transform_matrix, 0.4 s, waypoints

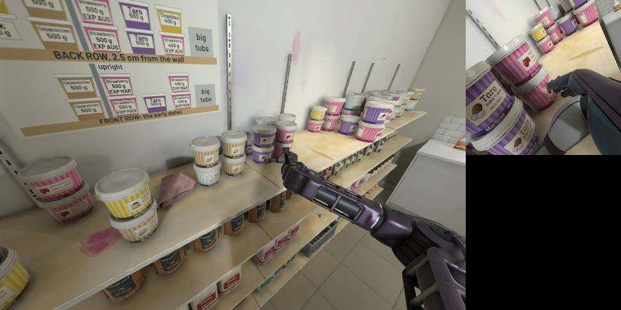R 641 -297 1389, 92 31 -25, 32 -95 0, 81, tips 13 -19 98, 17 97 101, 4 99 100, -11 99 97, -23 94 81. Base. Head -11 28. Camera 140 -21 1683, 87 -17 -47, -19 -98 0
matrix: 0.238 0.323 0.916 0.641 0.081 -0.946 0.313 -0.297 0.968 0.000 -0.251 1.389; gripper: 0.081; thumb: 0.013 -0.019 0.098; index: 0.017 0.097 0.101; middle: 0.004 0.099 0.100; ring: -0.011 0.099 0.097; little: -0.023 0.094 0.081
base: 0.000 0.000 0.000
head: -0.191 0.488

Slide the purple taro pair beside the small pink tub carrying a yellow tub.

matrix: 0.240 0.204 0.949 0.647 0.044 -0.979 0.199 -0.267 0.970 -0.006 -0.244 1.375; thumb: 0.013 -0.020 0.098; index: 0.017 0.099 0.099; ring: -0.011 0.098 0.097; little: -0.024 0.096 0.080
head: -0.189 0.488
